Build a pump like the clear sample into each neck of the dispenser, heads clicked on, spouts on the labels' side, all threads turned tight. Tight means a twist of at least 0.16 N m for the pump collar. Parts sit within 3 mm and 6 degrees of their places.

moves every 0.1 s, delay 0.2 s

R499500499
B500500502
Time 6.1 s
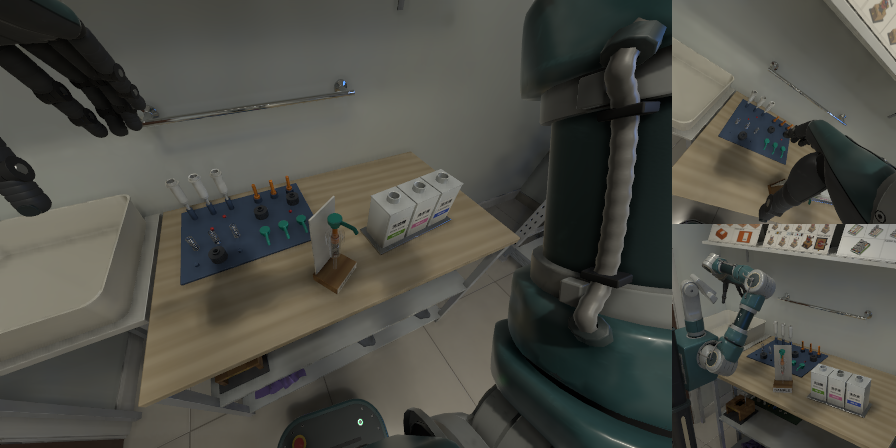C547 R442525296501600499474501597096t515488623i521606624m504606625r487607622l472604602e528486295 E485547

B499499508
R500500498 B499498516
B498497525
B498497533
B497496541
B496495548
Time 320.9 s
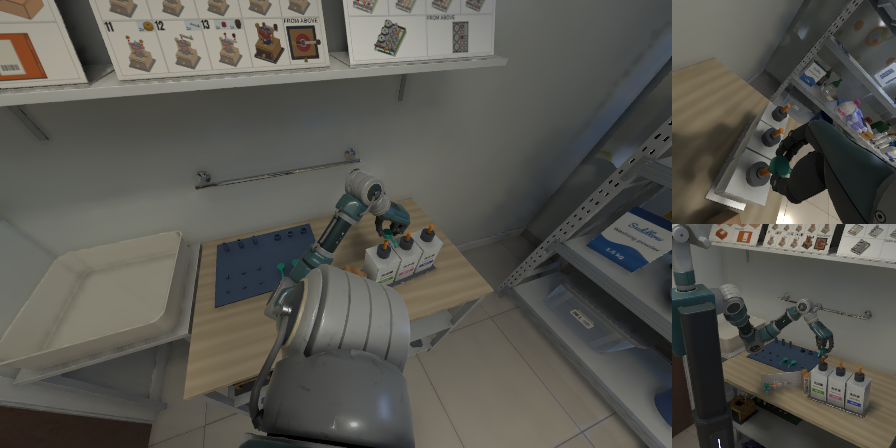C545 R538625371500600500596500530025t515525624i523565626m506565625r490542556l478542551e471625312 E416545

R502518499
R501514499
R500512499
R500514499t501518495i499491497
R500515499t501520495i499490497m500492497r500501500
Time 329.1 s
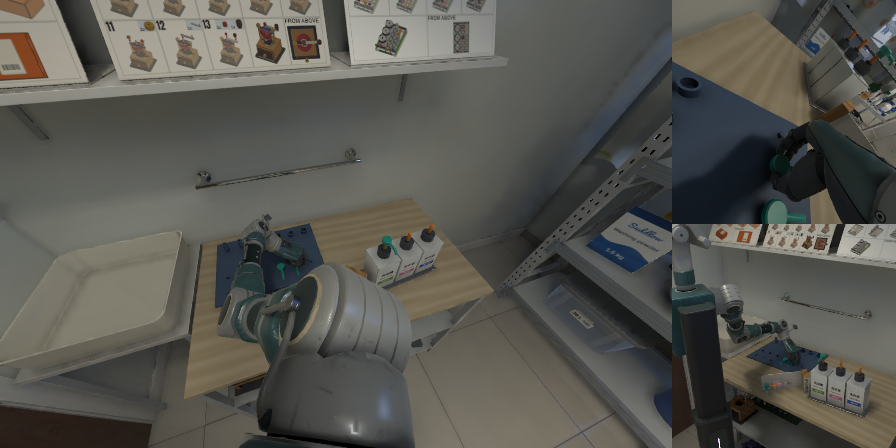C545 R458684385500600500600500508024t516527624i523566625m506566625r490540562l479539556e451618302 E416545

R501498499
Rr500501497l500500498
hold
hold
R504484499r499501498l500501498
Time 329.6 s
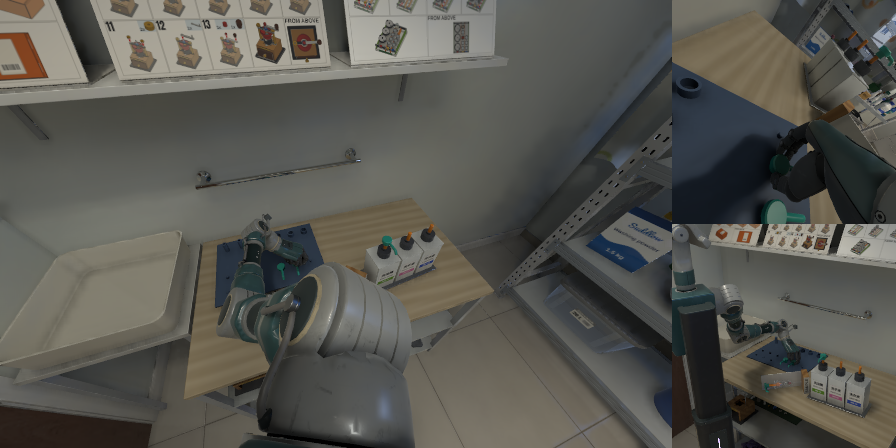C545 R458684385500600500600500508024t515527624i524566625m506566626r491541558l479540553e450618302 E416545

R509468499
R518453498
R528446497t501522493r500502499l500501499
R538443498500499500500e496498497
R545446498
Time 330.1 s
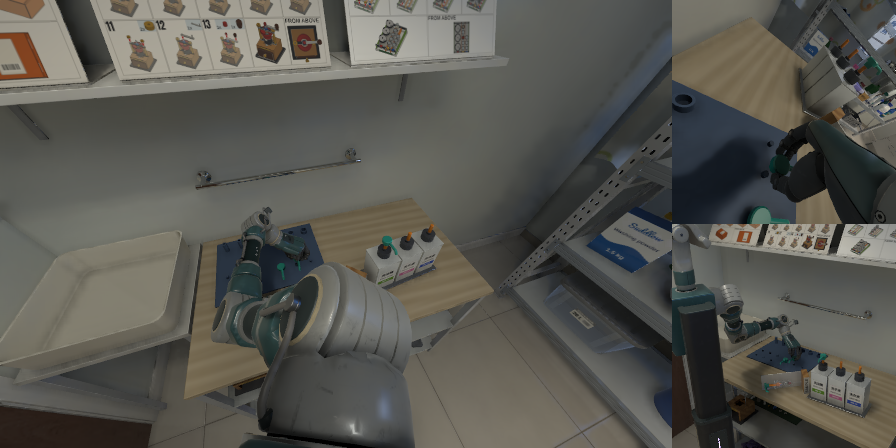C545 R465667385500600500600500508024t515527624i524566625m506566625r490542556l478541551e448618298 E416545

R550450497
R554453497500499500500
R557457496
R560461496
R562464496500499499500
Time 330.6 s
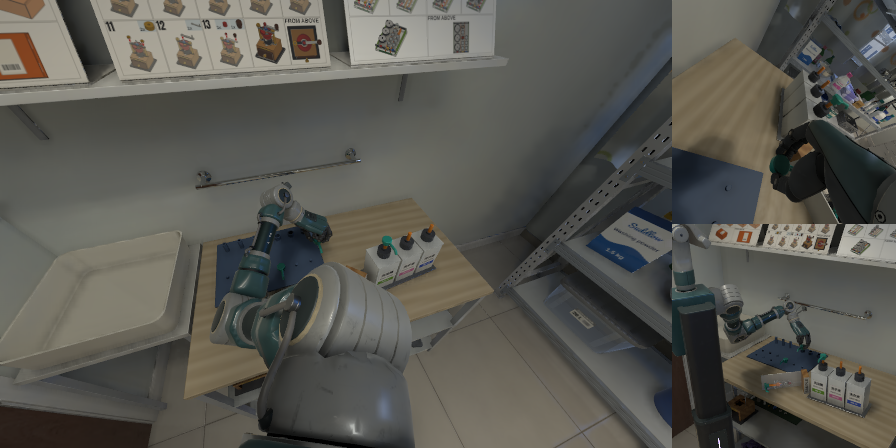C545 R487643384499600500599501510024t515527624i524566625m506566626r490543556l478542550e450618301 E416545

R563467496
R565471496500499500500
R566475496
R568479496500499500500e534498532
R568484496e537497531
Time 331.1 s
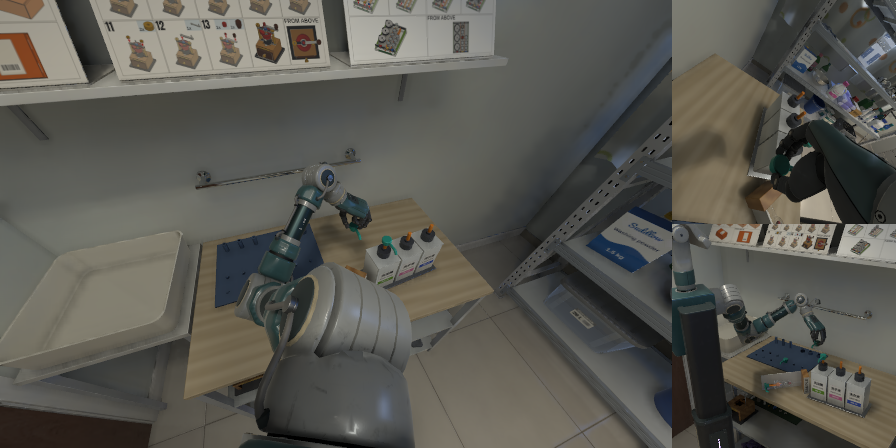C545 R520626382500600500599500512024t515527624i524566625m506566626r490543556l478542550e461617316 E416545

R567491496500499500500e536496527
R562499496e533496522
R548507496500499499500
R533511497
R516509498t500521493
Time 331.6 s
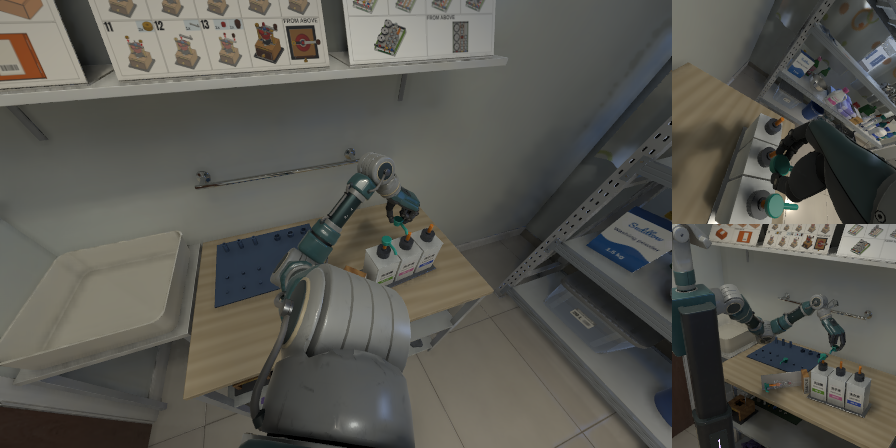C545 R555622380499600500599501514024t515527624i524566625m506566626r490543556l478542550e477616328 E416545

hold
hold
hold
hold
hold
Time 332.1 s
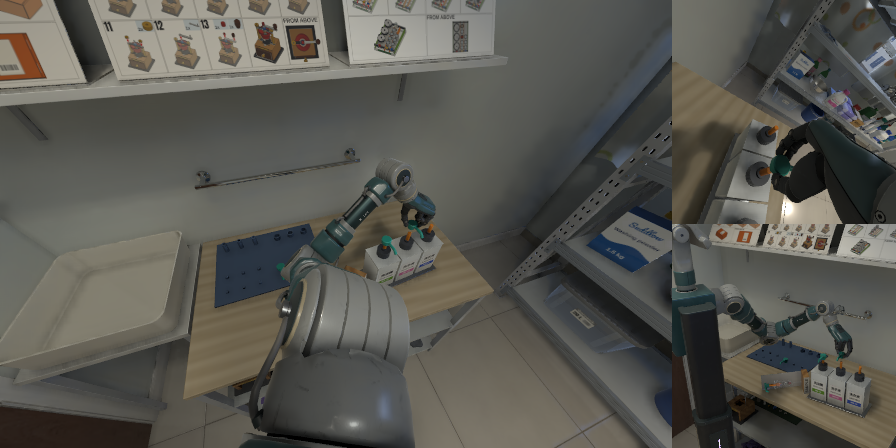C545 R559624380500600500599500514024t514527624i524565625m506566626r490543556l478542550e480616328 E416545

hold
R499500498
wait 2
Rt502521494m499487495
hold
R500504499
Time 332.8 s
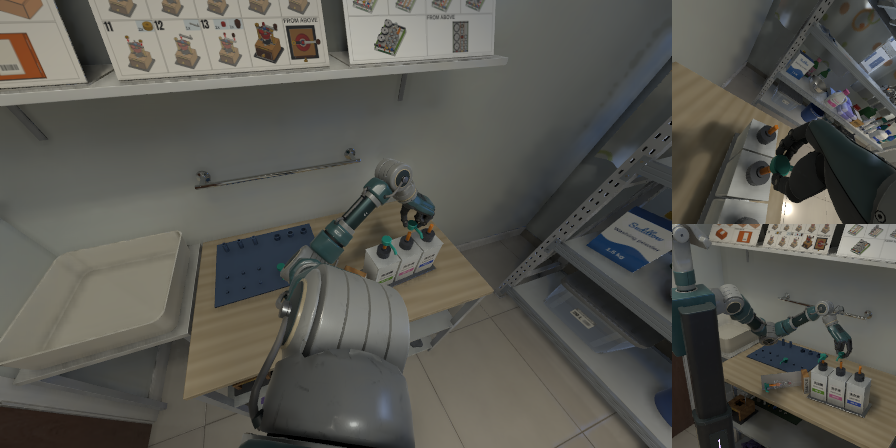C545 R559624380500600500599500514024t514527624i524565625m506566626r490543556l478542550e479616328 E416545

R501513499
R502518498499500499500
R501516498
R500513499
R500512499
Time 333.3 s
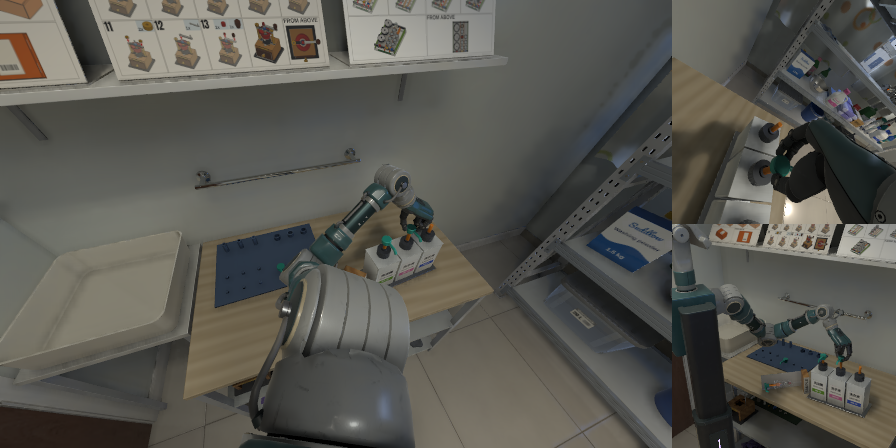C545 R559630380502600499599499514024t514526624i524565625m505565625r490543556l478542550e479618326 E416545

R500514499
R499516499
R499516499t503522493
R499512499
R499512499
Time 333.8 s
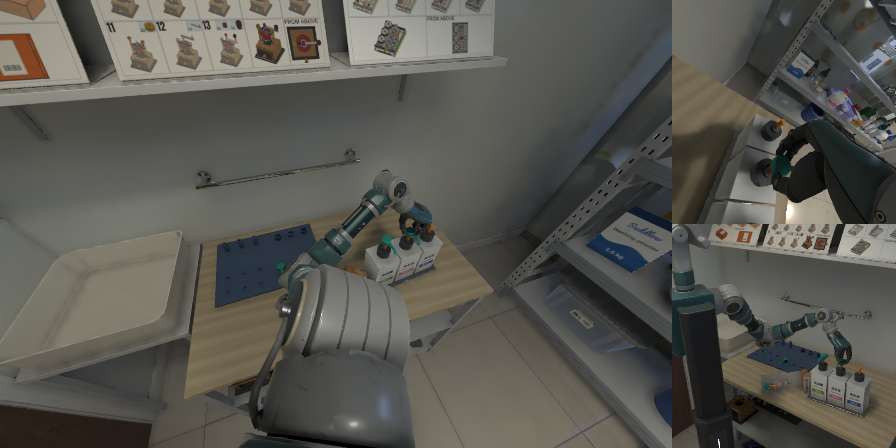C545 R560633381502600500599498514024t514526624i524564624m505565625r490543556l478542550e479619326 E416545

hold
hold
R499506499
R499501499
R499497499
R500493498
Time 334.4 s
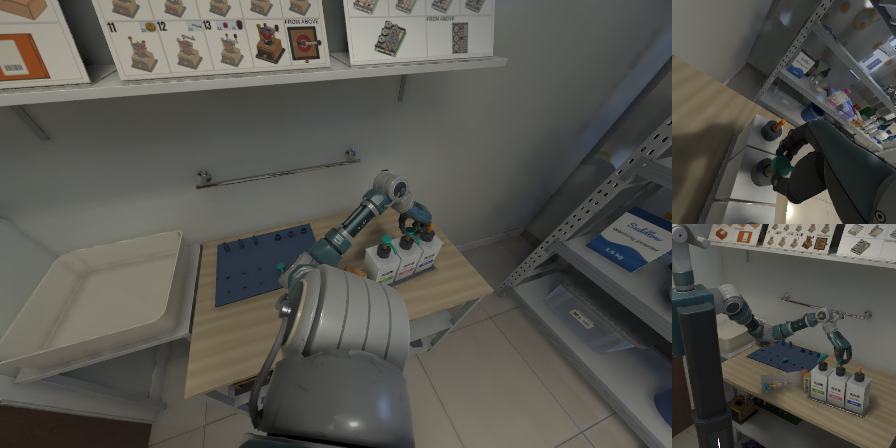C545 R560633381502600499599498514024t514526624i524564624m505565625r490543556l478542550e479619326 E416545

hold
hold
R499498498
hold
hold
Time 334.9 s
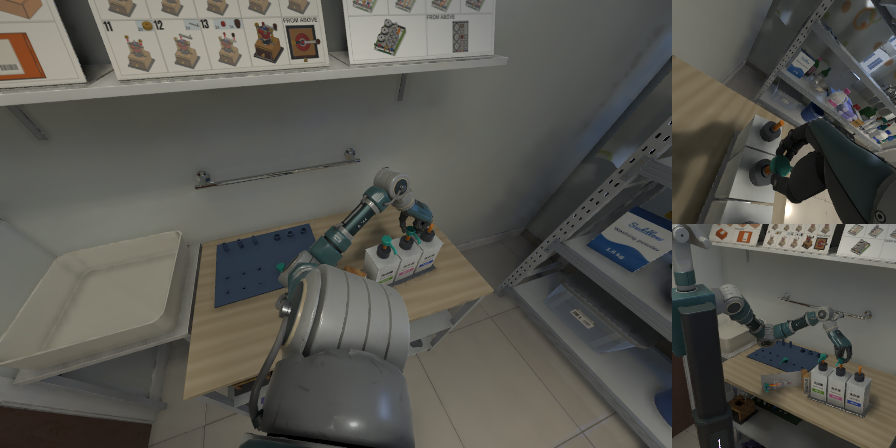C545 R559631380501600499599499514024t515526624i524565625m505565625r490543556l478542550e478618326 E416545

hold
R500498499
hold
R501498499
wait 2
R500498499
Rt501517496i499493498m500491497
R500500499t500506499i500498499m500497499
R500503499t500499500i500501500m500501500
R500505498t500499500i500501500m500501500
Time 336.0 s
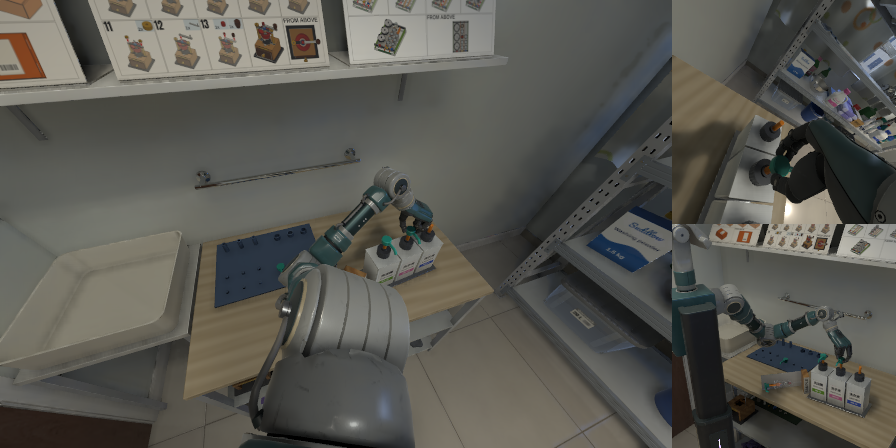C545 R559631380501600499599499514024t515526624i524565625m505565625r490543556l478542550e478618326 E416545

R499506498t500499500i500502500m500502500
R499506499t500498500i500502500m500502500
Rt500495500i500506500m500507500r500499501l500499501
R500489499t500493500i500509501m500509500r500499502l501497503e505498504
R498472499t500495500r500498506l500499504e506493510
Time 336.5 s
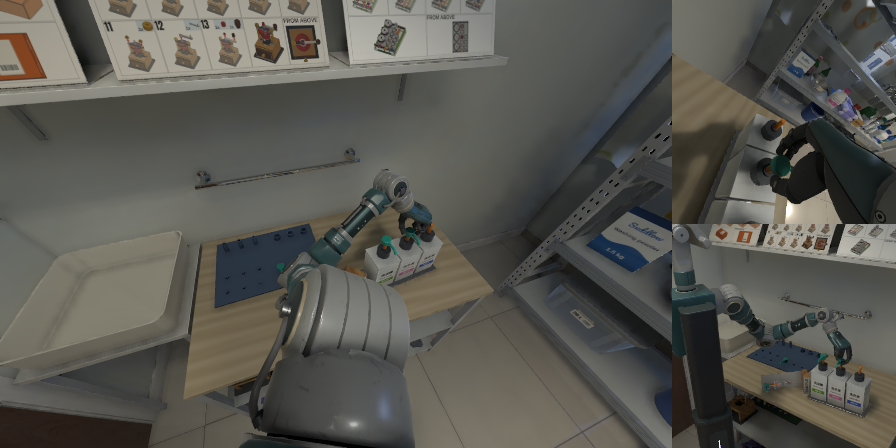C545 R559633380501600499599499514030t515523624i524568625m505568626r490543556l478542551e478619325 E416545

R485464499m501504500r500499504l500499503e498491509
R468469499r500497504l501500505e487493503
R453483498500499500500r500498503e478499491
R445496499r500499503l501500504e473503482
R442506499500498500500l500500502e471505477
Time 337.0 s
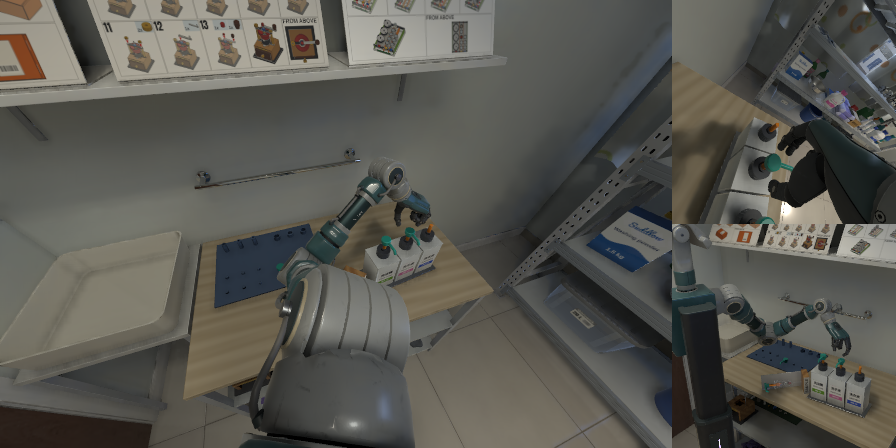C545 R550621380502600499599499514045t515517624i524576626m506577626r490540562l479539557e473617325 E416545

R443511499500498501500r500500502e471505475
R444515499500498501500r500501501e473504473
R446517499r500501501e475502473
R446520499500499501500r500501501e477502473
R446521499500498501500
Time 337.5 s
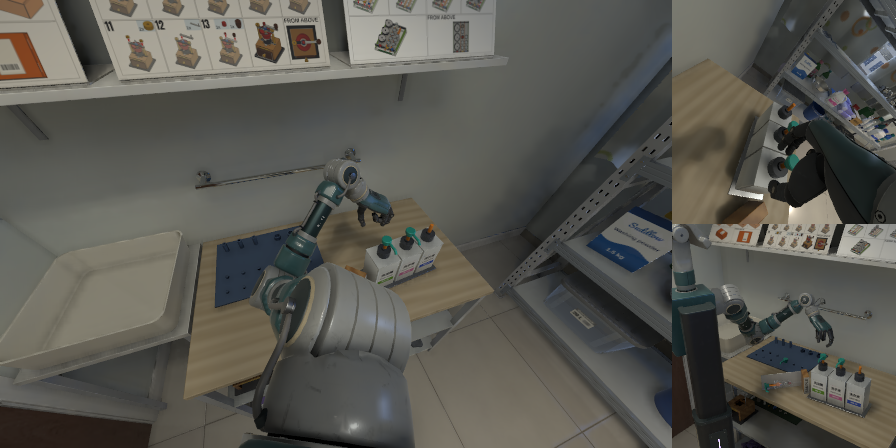C545 R521625380501600500599499517045t515517624i524576626m506577626r490540565l479539559e459619311 E416545

R447522499
R448523499500498500500
R449525499
R450526499
R451527499501498501500
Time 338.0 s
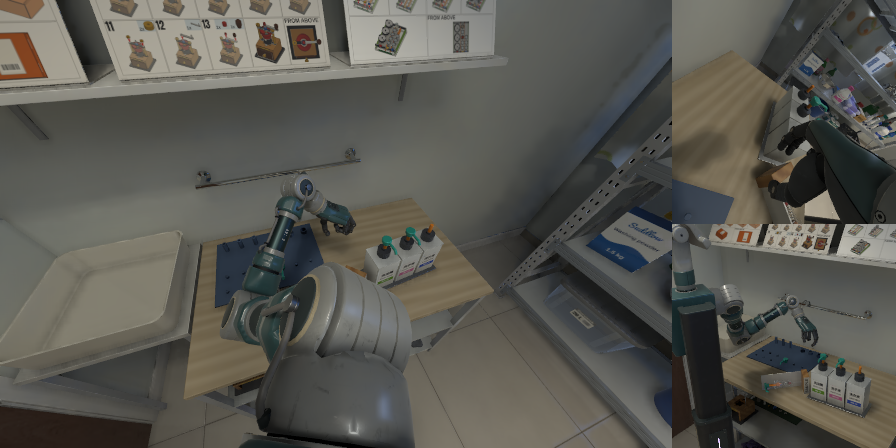C545 R491638380501600499598499520045t515517624i524576626m506577626r490540566l479539559e450619298 E416545

R451529499
R452530498500498501500
R453531499
R455534499500498501500
R456536499
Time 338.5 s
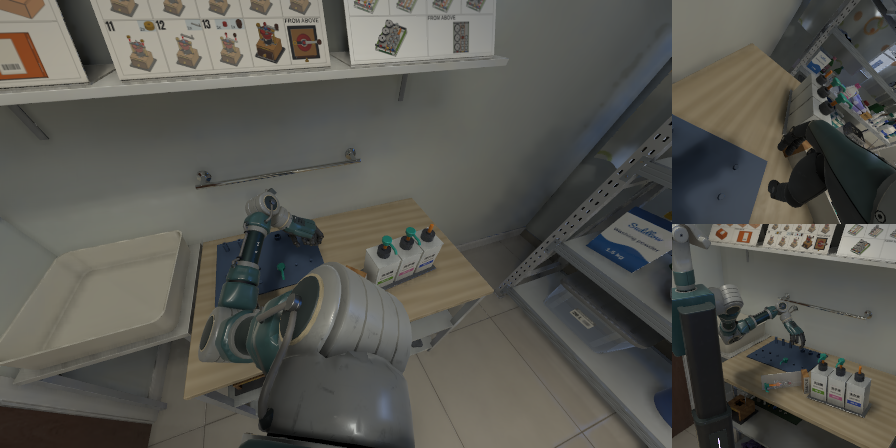C545 R467652380501600500598500522045t515517624i524576626m506577626r490540566l479539559e445617291 E416545

R459538498501498501500
R464538499
R476535499
R487528499
R496516499
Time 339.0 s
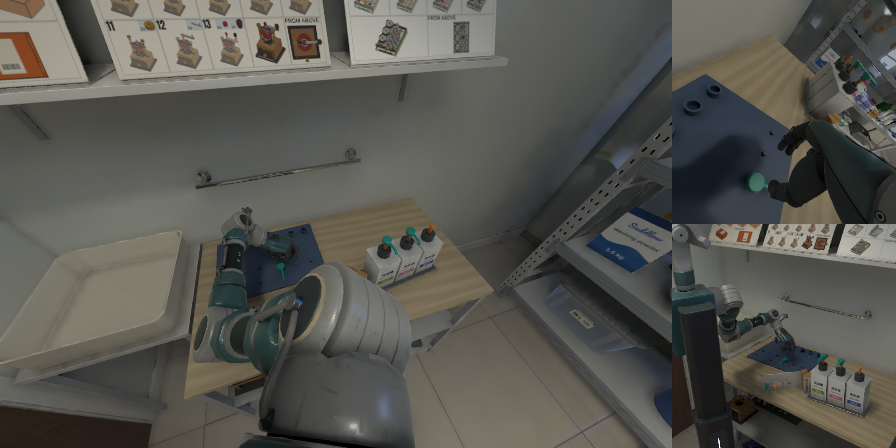C545 R446672380500600500597500524045t515517624i524576626m506577626r490540566l479539559e444616293 E416545

hold
R501499499
R501499498500499500500
hold
hold
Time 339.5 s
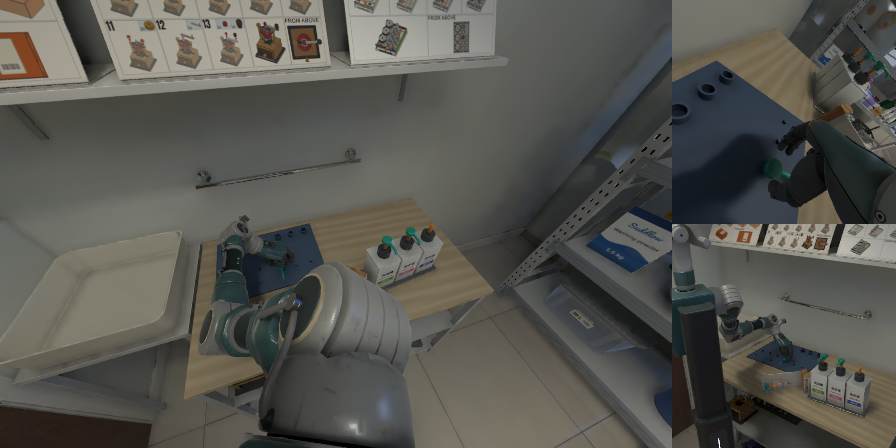C545 R444678380500600500597500524045t515517624i524576626m506577626r490540566l479539559e445616294 E416545

hold
hold
hold
R502499499
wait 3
R501505499t500505500i500494499m500494499
R501512498
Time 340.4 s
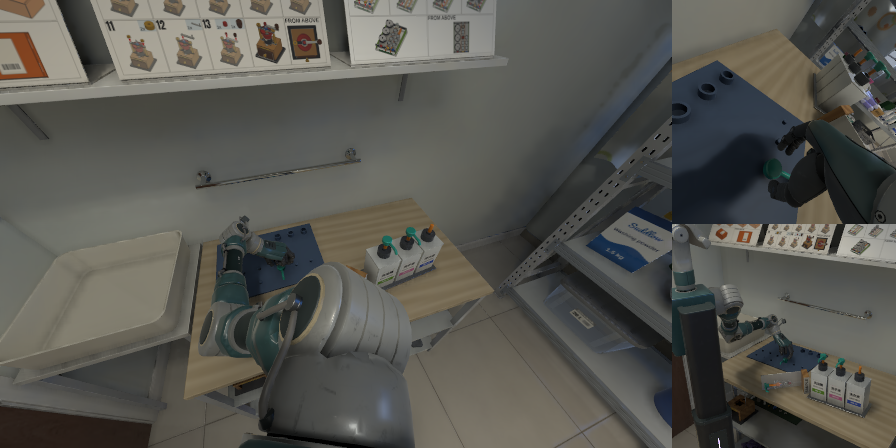C545 R444678380500600500597500525045t515517624i524576626m506577626r490540566l479539559e445617294 E416545

R501514498t500505500i500494500m500495500
R501511499t500504500i500496500m500496500
R501506499t500503500i500496500m500496500
R501502499t500504500i500495500m500495500
Rt500504500i500496500m500496500
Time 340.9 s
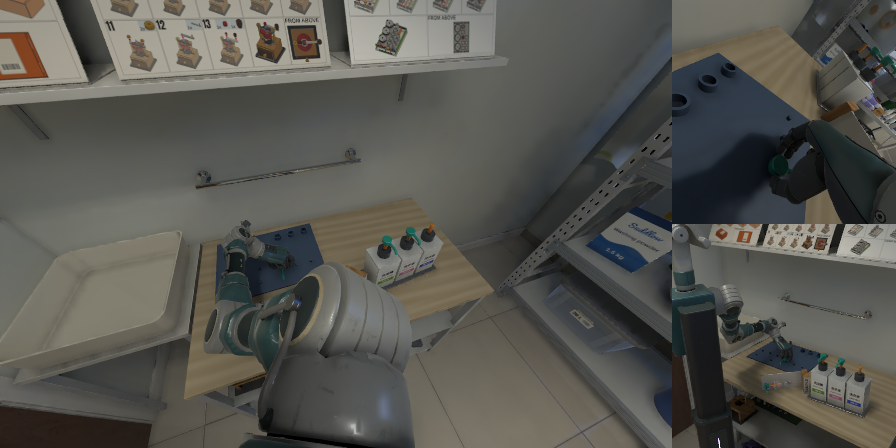C545 R444684380500600500597500525030t515523624i524568625m506569625r490540566l479539559e447618296 E416545

Rt500499500i499500500m500495500
Rt501507499i499497499m500497499r500500499
Rt502517496i499493498m500494497r500500497l500500497
Ri499493498l501500497
Ri499493498r500500497
Rt501516496i499491498m499492498r500500497l501501498
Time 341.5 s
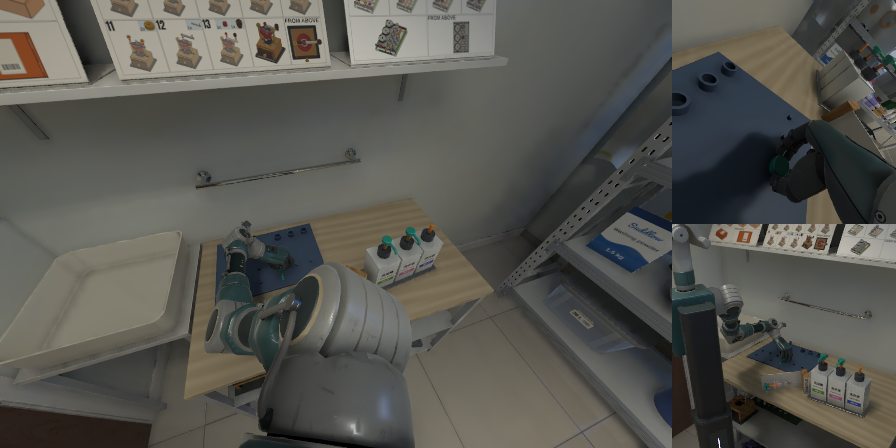C545 R444684380500600500597500525025t515526624i524565625m507566625r490540564l479539558e447618296 E416545

Rl500500498
R502497499t501517495m500491497r500500497l500500498
R505485500t501518495l500500498
R512471502r500501497l500501498
R527460506t502520494i498491497l500501498
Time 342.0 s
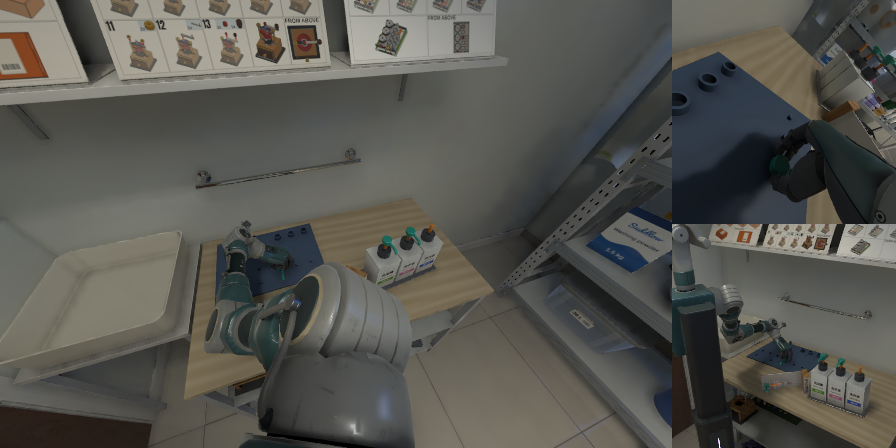C545 R445682380500600500597500525025t515525624i524564625m507566625r491540559l479540554e447618295 E416545

R541456510m499491496l500501498
R551457514t503522493i498489497m499490496r499501498
R556459516500499500500t503522493m499489496l500501499
R558462515r499501499
R560463514r500502499
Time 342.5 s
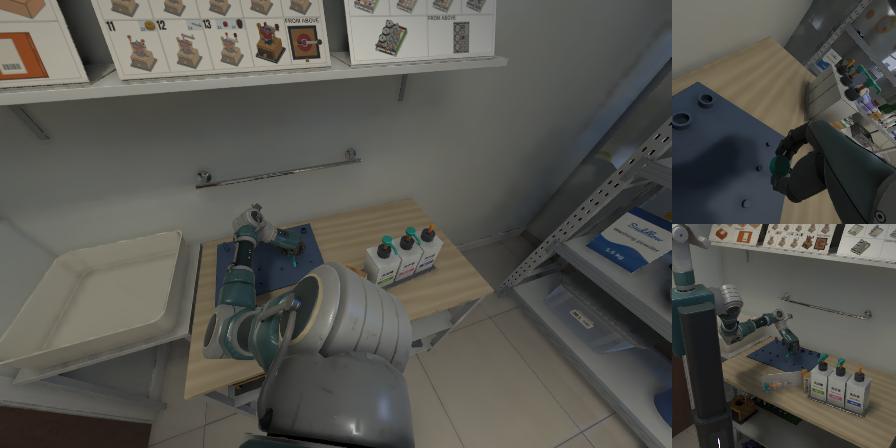C545 R462663385500600500597500525024t515526624i524565625m506566625r490541557l478541551e448619295 E416545

R561465512
R562467511
R563469509500499500500
R564470507
R565471505
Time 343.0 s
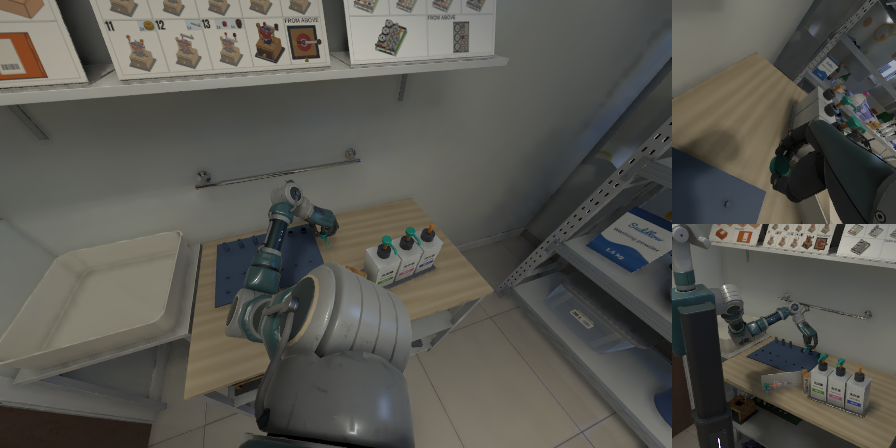C545 R493645392500600500596500526024t515527624i524565626m506566625r490543556l478542551e457620307 E416545

R566473503
R567475501
R567476499500499500500
R568477496
R568480494
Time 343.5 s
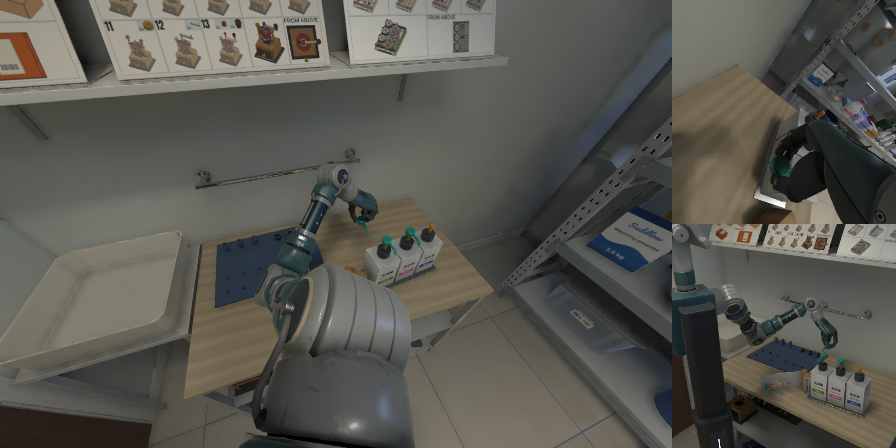C545 R527631395500600500596500527024t515527624i524565626m506566625r490543556l478542551e470618322 E416545

R568484492t501521494i498488496
R568487490
R566492489501499500500e538491518
R561498489e537492513
R548505491
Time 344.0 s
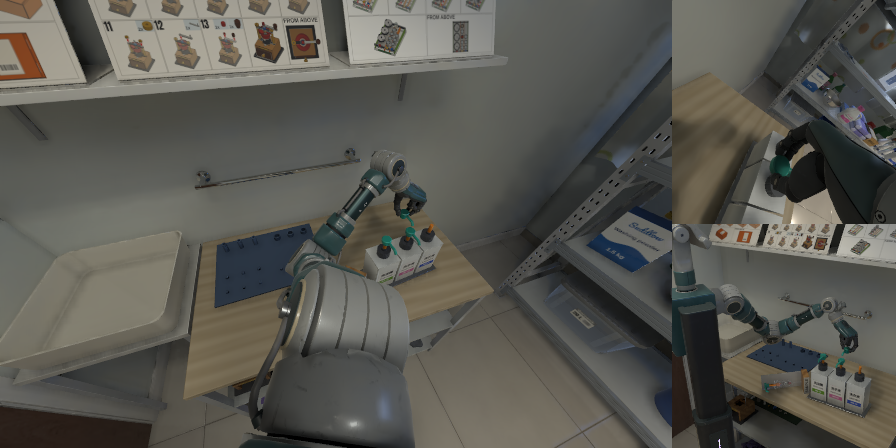C545 R562622391499600500596501528024t514526624i524564625m506566625r490543556l478542551e488613334 E416545

R533508494500500499500
R516507497
hold
hold
hold
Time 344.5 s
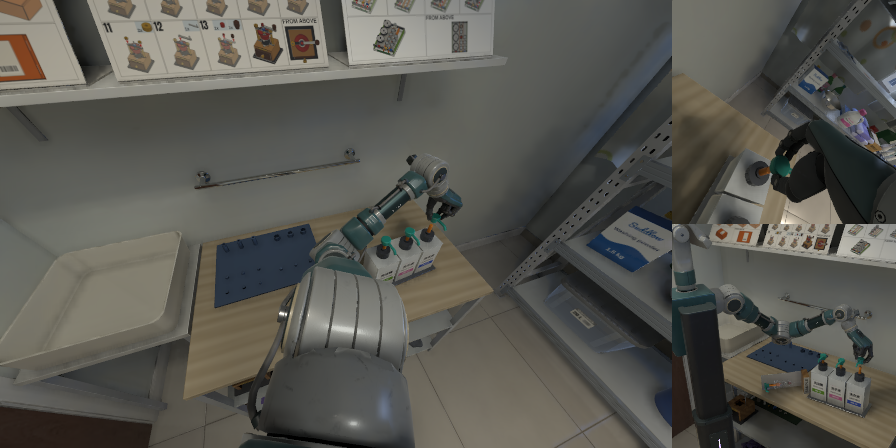C545 R581625388499600500596501529024t514526624i524564625m506566625r490543556l478542551e496611336 E416545

hold
hold
R499500499
R498500499
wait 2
Rt503522493
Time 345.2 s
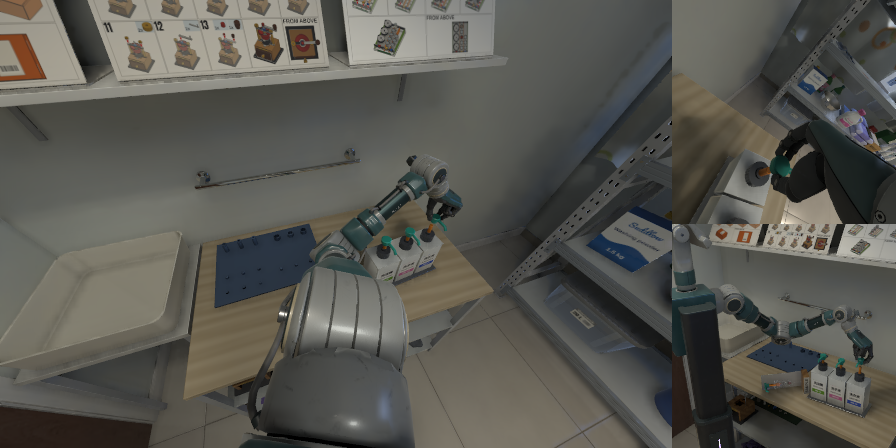C545 R580625388500600500596500529024t514526624i524564625m506566625r490543556l478542551e496611336 E416545

hold
R499504499
R499512499500500499500
R500517499
R500515499
R500512499
R499513498500501500500
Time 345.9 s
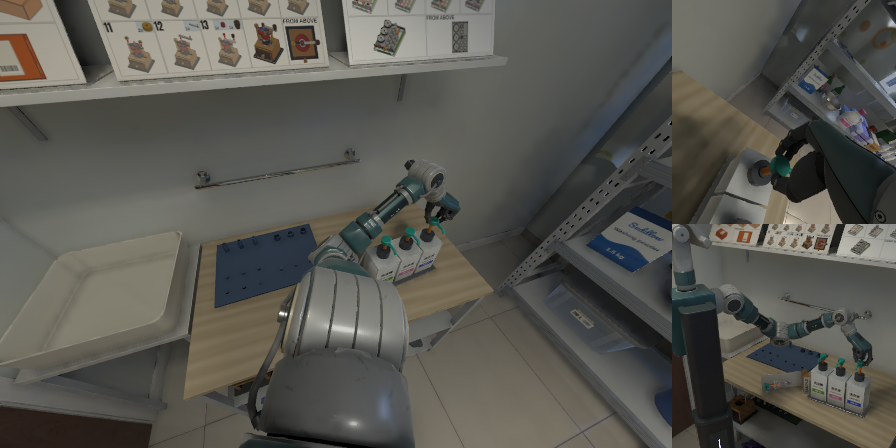C545 R581630389501600500596499529024t515526624i524564625m506566625r490543556l478542551e496613334 E416545

R499515499
R499517499
R499517498
R499513498
hold
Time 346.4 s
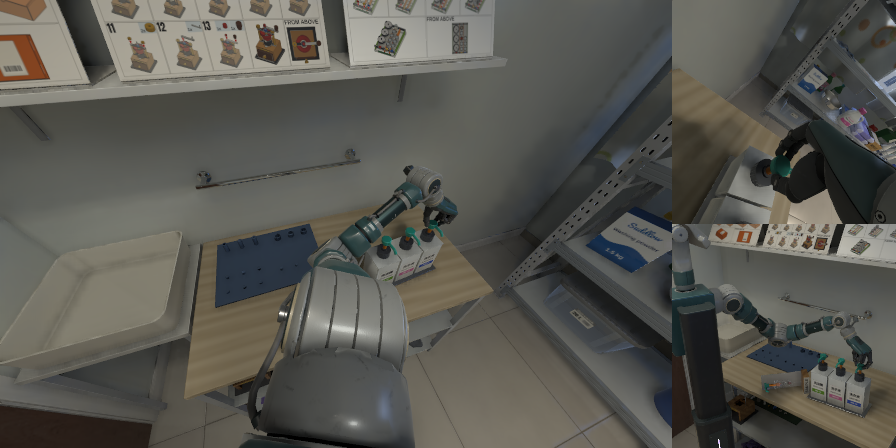C545 R581633390502600501596498528024t514525624i524563625m506565624r490543556l478542551e496614334 E416545

R499513499
hold
R499510498
R499505498
R499500498
R499496498
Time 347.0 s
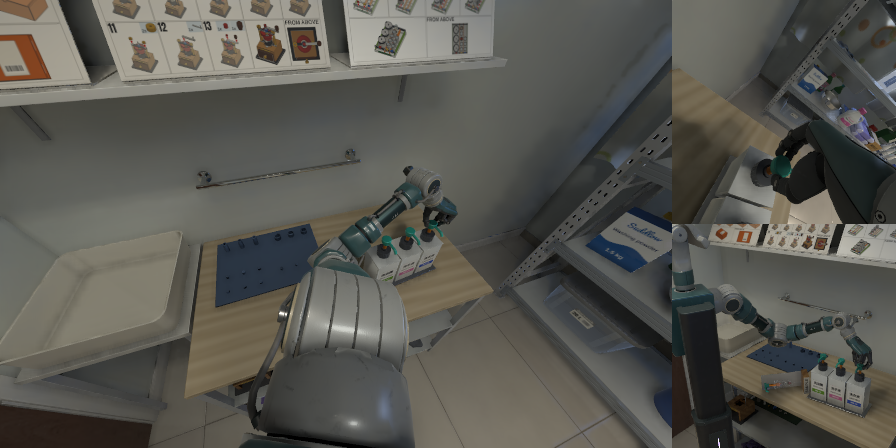C545 R581633390501600500596499528024t514525624i524563625m505565624r490543556l478542551e496614334 E416545

R500494498
hold
hold
R499498498
hold
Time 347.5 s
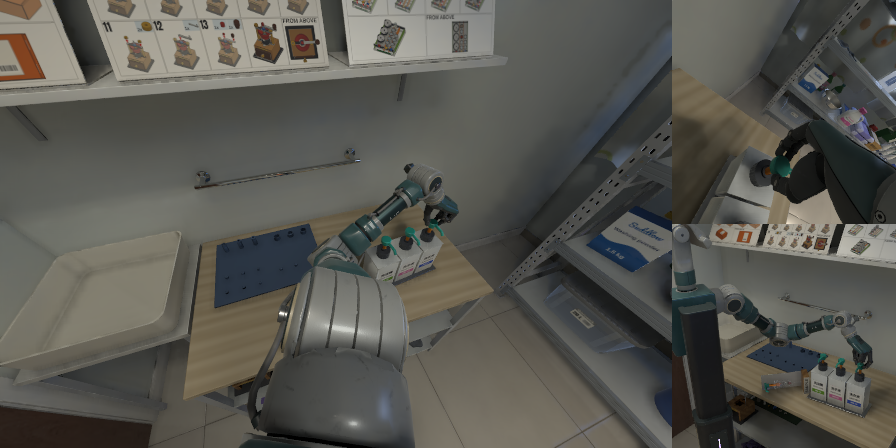C545 R581631389501600500596499528024t515526624i524564625m505565625r490543556l478542551e495613334 E416545

hold
hold
R499498499
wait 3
R500498498
R500497498
